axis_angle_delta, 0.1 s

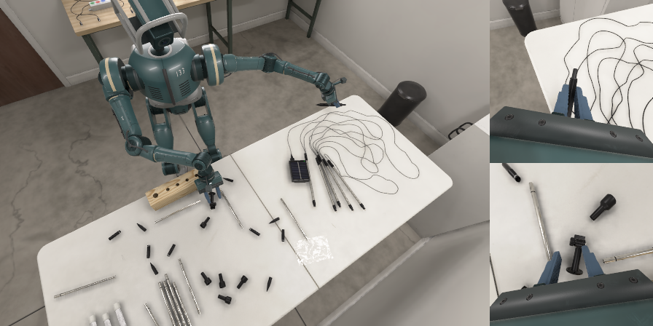R 589 80 773, 43 7 -90, 20 -98 2, 40. L 241 864 817, 20 63 -75, 94 -34 -4, 12. Base. Camera 975 74 1770, -46 17 -87, 28 96 4

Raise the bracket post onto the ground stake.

right position: -0.2 -0.1 1.1; rotation: 0.12 0.13 -0.98 7.5
left position: 0.0 0.0 0.0; rotation: -0.39 0.91 -0.10 0.1; gripper: 0.0
base: 0.0 0.0 0.0
